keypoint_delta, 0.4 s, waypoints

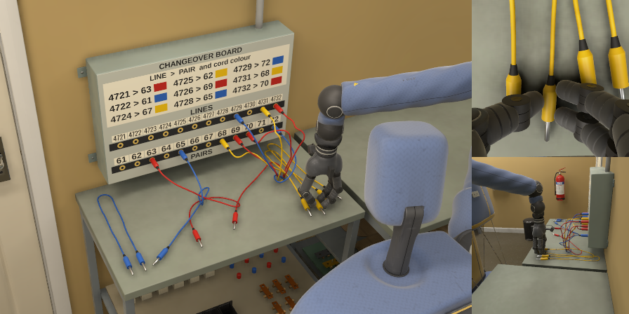R 288 1290 1519, -2 100 -1, 93 2 36, 10, tips 0 -18 177, 15 15 178, -15 15 178. Base. Camera 1312, 2 60 80, 100 -3 0

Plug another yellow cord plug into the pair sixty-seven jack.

R500502501510500502490499495t500513494i500491496m500491496 B500500500
